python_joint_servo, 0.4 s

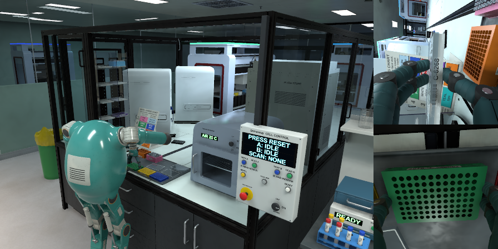R joints 73 38 -79 115 67 -85 22, 339 -53 22, 4 -1 -100, 33 94 1, 120, tips 0 -69 146, 12 68 147, -12 68 147. L joints 20 25 -33 119 -14 -40 44, 518 58 153, 91 -39 -13, -14 1 -99, 12, tips 0 14 144, 12 -14 146, -12 -15 147. Torso joints 486. Base. Camera -1442 -1201 938, 90 35 -26, 37 -93 1
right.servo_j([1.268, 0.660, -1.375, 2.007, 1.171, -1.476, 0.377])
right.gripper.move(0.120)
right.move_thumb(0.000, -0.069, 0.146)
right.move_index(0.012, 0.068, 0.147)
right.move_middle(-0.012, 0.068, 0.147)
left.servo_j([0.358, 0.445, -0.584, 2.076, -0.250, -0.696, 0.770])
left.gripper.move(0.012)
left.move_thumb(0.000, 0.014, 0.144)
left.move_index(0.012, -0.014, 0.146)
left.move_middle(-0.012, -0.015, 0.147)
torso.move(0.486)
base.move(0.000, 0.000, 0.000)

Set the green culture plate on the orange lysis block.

right.servo_j([1.269, 0.663, -1.374, 2.003, 1.173, -1.473, 0.371])
right.gripper.move(0.105)
right.move_thumb(0.000, -0.047, 0.149)
right.move_index(0.012, 0.051, 0.150)
right.move_middle(-0.012, 0.051, 0.150)
left.servo_j([0.408, 0.224, -0.556, 2.235, -0.500, -1.147, 0.707])
left.gripper.move(0.000)
left.move_thumb(0.000, -0.003, 0.137)
left.move_index(0.012, 0.000, 0.140)
left.move_middle(-0.012, -0.001, 0.141)
